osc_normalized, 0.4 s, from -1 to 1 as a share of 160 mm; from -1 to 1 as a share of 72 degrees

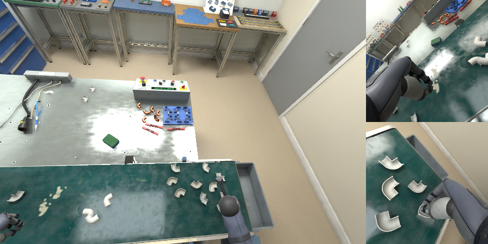R 555 -507 189, -6 22 -97, 19 -96 -23, 0, tips 15 42 125, 17 55 126, 7 44 68, -10 41 61, -21 40 55. L 506 287 291, 6 -2 -100, -99 16 -7, 0, tips 14 -39 124, 19 -50 125, 6 -44 68, -10 -41 61, -22 -40 55. Base. Camera 492 -205 1011, 55 -13 -83, -4 -99 13

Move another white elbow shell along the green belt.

[-0.015, -0.259, -0.074, 0.001, 0.003, -0.186, 1.00, 0.000, 0.000, 0.000, 0.000, 0.000, 0.000, 0.000, 0.000, 0.000, 0.000, 0.000, 0.000, 0.000, 0.000, 0.000, 0.000, -0.002, 0.001, 0.000, 0.000, 0.000, 1.00, 0.000, 0.000, 0.000, 0.000, 0.000, 0.000, 0.000, 0.000, 0.000, 0.000, 0.000, 0.000, 0.000, 0.000, 0.000, 0.000, 0.000, 0.000]
